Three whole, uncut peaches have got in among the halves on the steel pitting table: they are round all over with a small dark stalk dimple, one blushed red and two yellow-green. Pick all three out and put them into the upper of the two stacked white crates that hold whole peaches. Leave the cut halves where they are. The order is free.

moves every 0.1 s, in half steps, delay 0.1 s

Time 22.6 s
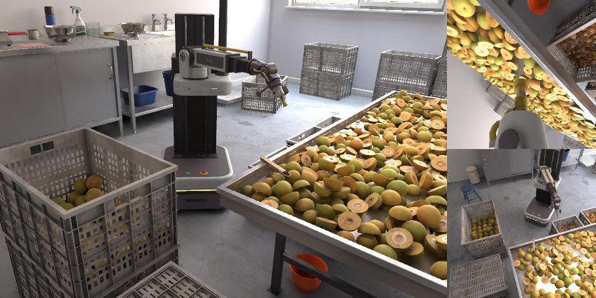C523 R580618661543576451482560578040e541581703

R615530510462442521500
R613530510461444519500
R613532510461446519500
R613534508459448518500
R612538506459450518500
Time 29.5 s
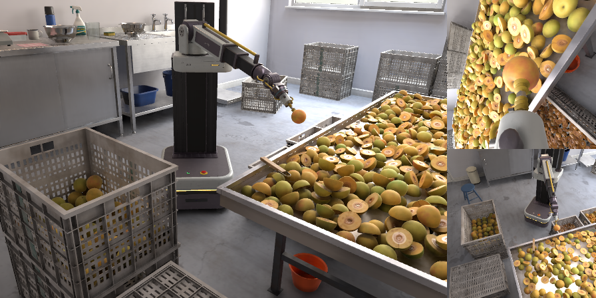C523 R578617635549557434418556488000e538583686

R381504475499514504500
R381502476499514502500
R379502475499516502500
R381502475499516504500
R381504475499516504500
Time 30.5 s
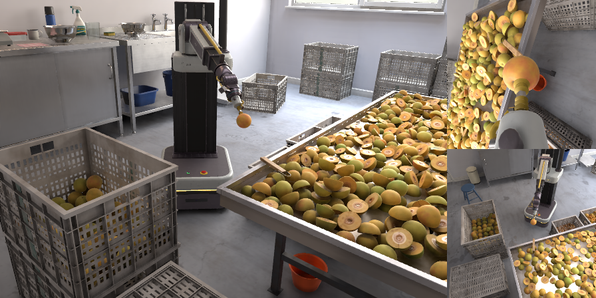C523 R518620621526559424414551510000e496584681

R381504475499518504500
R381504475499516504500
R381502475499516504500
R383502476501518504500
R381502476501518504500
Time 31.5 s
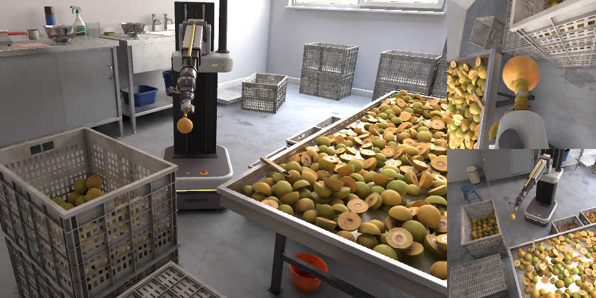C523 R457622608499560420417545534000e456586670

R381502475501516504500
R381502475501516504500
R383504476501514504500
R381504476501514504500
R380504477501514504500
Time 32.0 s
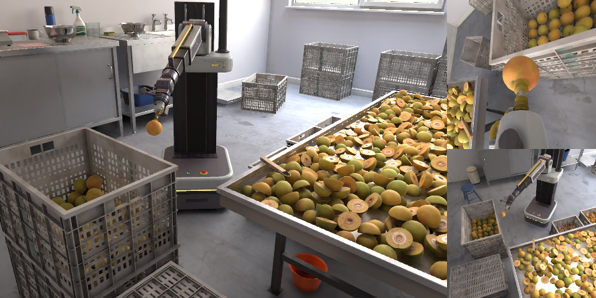C523 R430623602488560421421542544000e440586664

R381504476501514504500
R381504475501514504500
R381502475501514504500
R381502475503512503500
R381504476503512503500
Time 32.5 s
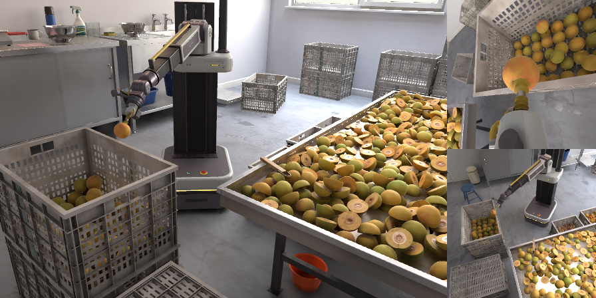C523 R400624596477561424426540554000e418588655

R381504476501512504500
R385504476501510504500
R392502478501510504500
R409502480502508501500
R429502486500506502500
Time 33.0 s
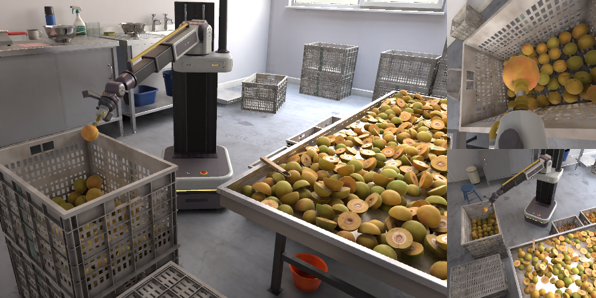C523 R368625589468561428430536562000e392589645

R461500493
R485500499
R500498500
hold
hold
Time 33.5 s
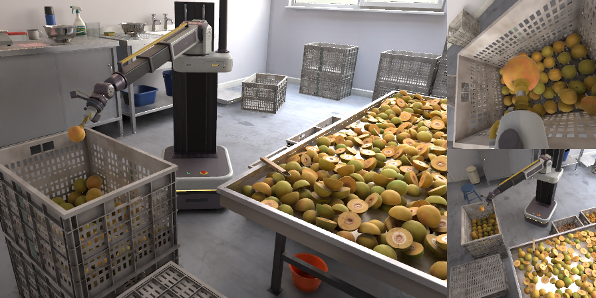C523 R361625587466561429431536563000e388589644

R494512501510500498500
R486526501521500495500
R476540502531502491500
R472548503534502488500
R470554505536502487500
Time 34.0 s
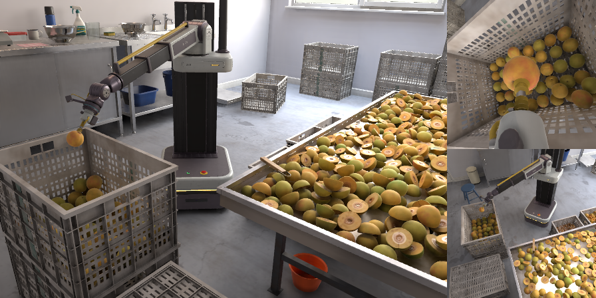C523 R357633588470575442433527569000e383590638

R470558505538502485500
R472562504538504485500
R474564502537504483500
R474568502537504481500
R474572502537504481500
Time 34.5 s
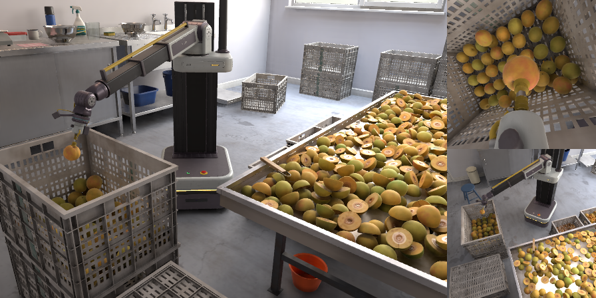C523 R351647588479592467438513577000e374595627

R476578504537504481500
R478582503534504480500
R478590503534506478500
R480598503534506478500
R484606502532506480500
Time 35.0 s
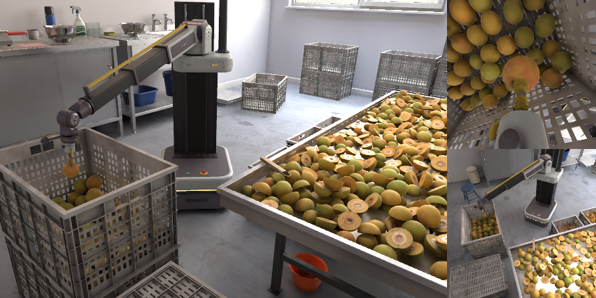C523 R345668589496600498442499581000e360610613

R490610500530504481500
R494608501526504481500
R498596500521502485500
R500572500514502489500
R500548500510502491500
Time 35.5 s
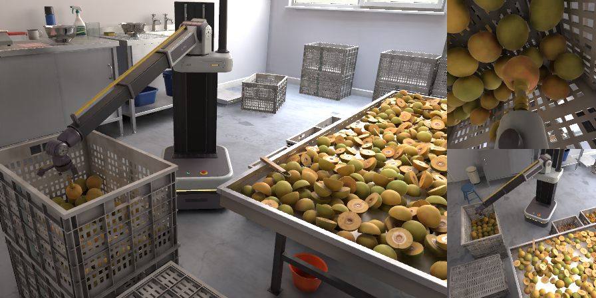C523 R343696589512597522443489582000e349640599

R500524500
hold
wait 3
R500500500
R502502501
R503506503
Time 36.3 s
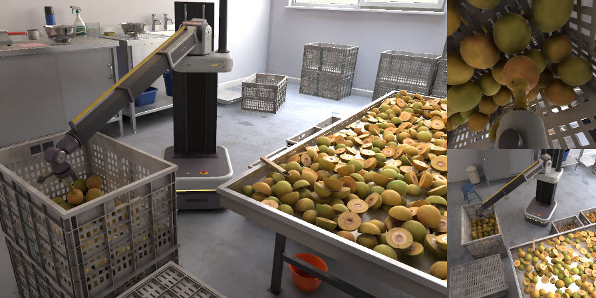C523 R343699589514596524444488582000e348643598

R505510503
R502510501
R502508500
R500506500
R500508500
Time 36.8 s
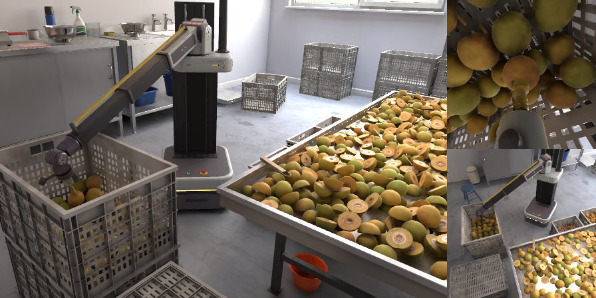C523 R344701590514596524444488582000e349645598

R500508500
R500506500
R500504500
R500506502
R500498500
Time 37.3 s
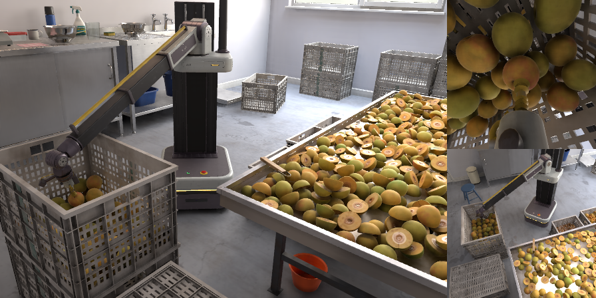C523 R344703590514596524444488582000e349647598

hold
hold
hold
hold
hold
R500500502500500500530
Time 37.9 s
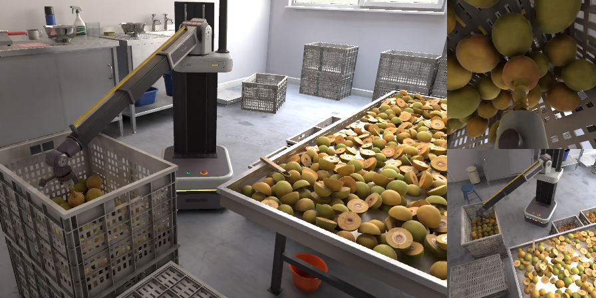C523 R344703590514596524444488582000e349646598

hold
hold
hold
hold
hold
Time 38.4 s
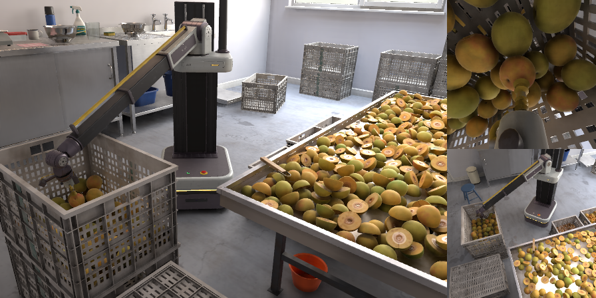C523 R344703590514596524444488582040e349646598

R500476500
R500448500
R504418499499498502500
R508402500495496505500
R518390500488494511500
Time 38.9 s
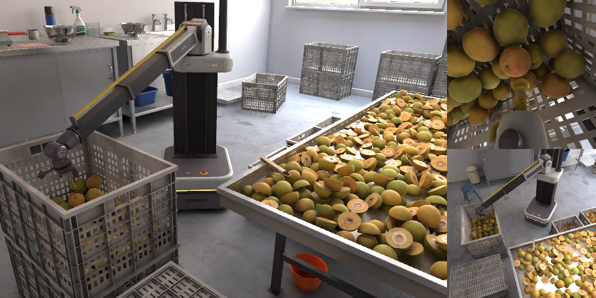C523 R345689590512597523443488581040e350633599

R525388500483490516500
R533392500478488522500
R537400502474488522500
R540414503471488523500
R541422501467488524500
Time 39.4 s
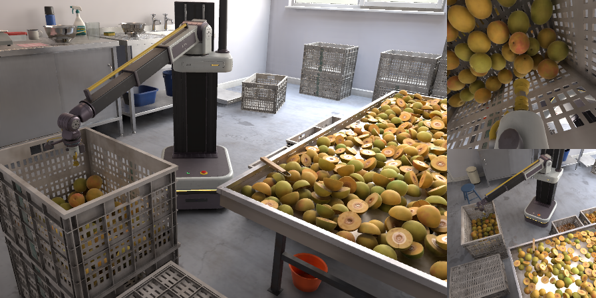C523 R353663590494600503437493577040e367607610

R541432501466490522500
R545432500466492520500
R551432500465492518500
R556436501463492517500
R560438502462492513500
